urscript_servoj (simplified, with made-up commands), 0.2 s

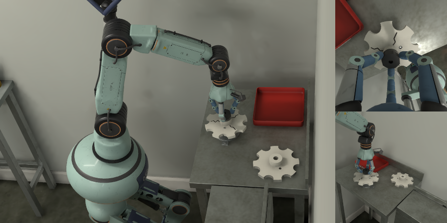R joints -12 0 109 -3 60 163, 382 76 103, -1 0 -100, -87 -50 1, 40, tips 0 -28 147, 25 15 147, -24 14 146. Torso joints 151. Camera 685 -1325 1425, -26 70 -66, 96 21 -16
servoj([-0.2062, 0.0012, 1.9011, -0.0501, 1.0525, 2.8466])
rq_move(182)
set_thumb([0.000, -0.028, 0.147])
set_index([0.025, 0.015, 0.147])
set_middle([-0.024, 0.014, 0.146])
set_torso([0.151])

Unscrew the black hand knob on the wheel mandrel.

servoj([-0.2063, 0.0005, 1.9023, -0.0502, 1.0526, 2.8468])
rq_move(239)
set_thumb([0.000, -0.010, 0.139])
set_index([0.004, 0.003, 0.136])
set_middle([-0.004, 0.002, 0.135])
